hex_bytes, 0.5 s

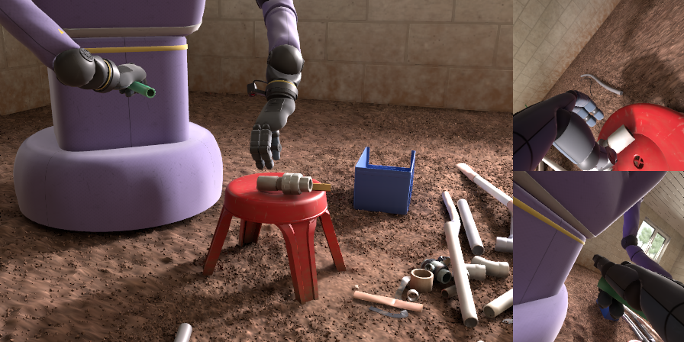R -258 199 1190, 14 80 58, 61 -53 59, 0, tips 61 81 67, 26 25 65, 7 25 65. L 28 296 1064, 12 99 -4, 37 -1 93, 47, tips 17 -9 106, 26 -71 106, 7 -71 106. Camera 556, 0 29 96, 100 0 0

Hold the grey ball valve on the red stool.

800800800800800800FFF80080080080080080080080080080280090E80981B8216EE800800800800800800800800800
